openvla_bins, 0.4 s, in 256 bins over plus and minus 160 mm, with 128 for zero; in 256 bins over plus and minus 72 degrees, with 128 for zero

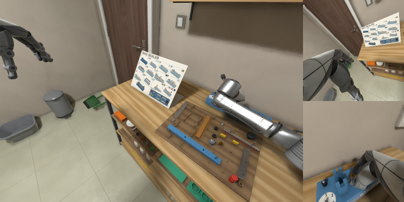R 495 -14 764, 5 30 95, 100 2 -6, 4, tips 16 36 134, 17 64 135, 7 48 68, -11 46 61. L -373 -112 372, 0 76 64, -6 64 -76, 104, tips 9 10 133, 25 -112 135, 6 -113 135, -11 -113 131. Base. Camera 569, 0 -76 -65

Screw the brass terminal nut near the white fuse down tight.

127 128 127 128 139 137 0 128 127 128 128 128 128 128 128 128 128 128 128 128 128 128 128 128 128 255 128 128 128 128 128 128 128 128 128 128 128 128 128 128 128
